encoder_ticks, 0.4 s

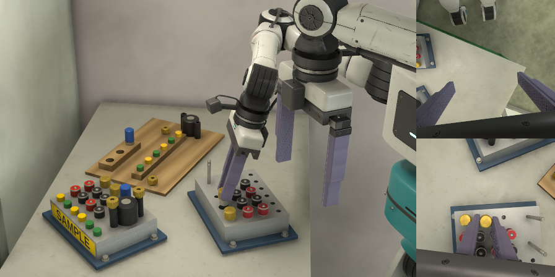R joints 105 70 -101 131 -98 86 77, 401 -297 98, 24 -7 -97, -29 -96 0, 24. L joints 139 13 -111 74 -43 98 -125, 437 57 344, 0 0 -100, 0 100 0, 128. Torso joints 317. Base. Camera 946 826 894, -36 -80 -47, -91 40 1
3248,2849,895,3534,928,3023,2924,24,3629,2194,788,2887,1560,3158,627,128,317,0,0,2048

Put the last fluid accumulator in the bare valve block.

3241,2851,891,3532,920,3016,2923,15,3629,2194,788,2887,1560,3158,627,128,317,0,0,2048
